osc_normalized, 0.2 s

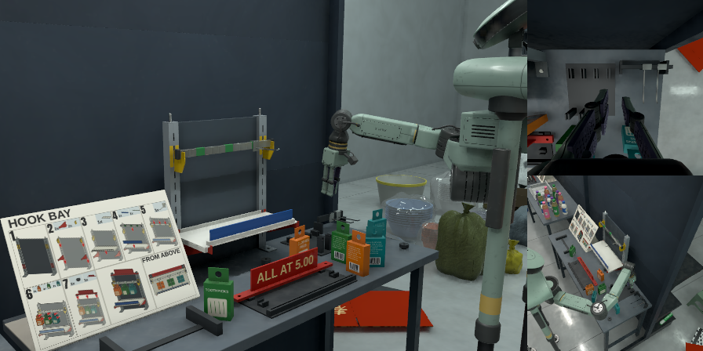R 791 -138 176, 16 0 -99, -1 -100 0, 22. Base. Camera -335 1268 575, 71 -68 -19, -69 -72 0

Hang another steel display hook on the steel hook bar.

[0.042, -0.214, -0.198, 0.001, -0.014, 0.002, 0.63, 0.000, 0.000, 0.000]
